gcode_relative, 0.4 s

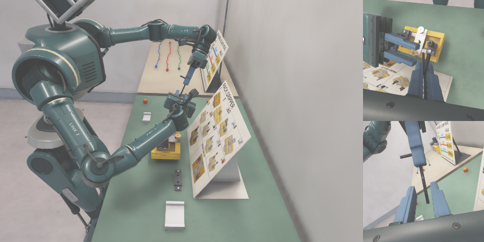R 461 4 234, 6 100 -4, 93 -7 -37, 24. L 482 52 270, -37 -42 -83, -9 90 -42, 4. Base. Camera 435 -957 705, 3 85 -53, 100 -1 5

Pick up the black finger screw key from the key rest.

T1 G91 G1 X-16.9 Y-82.2 Z-0.1
T2 G91 G1 X-5.8 Y-6.9 Z2.5 A4.2 B-0.1 C3.9 S0.1
